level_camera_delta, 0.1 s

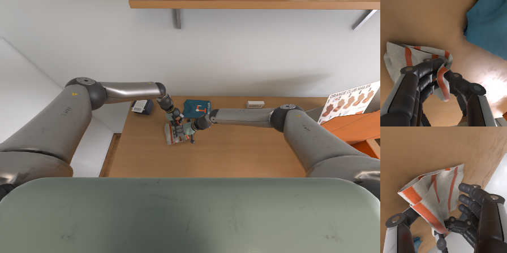R -71 760 376, -65 75 6, -73 -61 -30, 55, tips 0 -36 145, 23 36 147, 0 36 146, -23 36 146. L -78 744 453, 27 96 -2, 92 -25 30, 1, tips 0 8 143, 23 -9 145, 0 -11 146, -23 -6 145. Base. Head 0 60. Camera 1621, 0 87 49, 100 0 0

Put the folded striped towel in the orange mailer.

R498503500503499493494t500501500i500498500m500498500r500498500 L500500500500500500499t500495498i500501500m500506498r500501500 B500500500
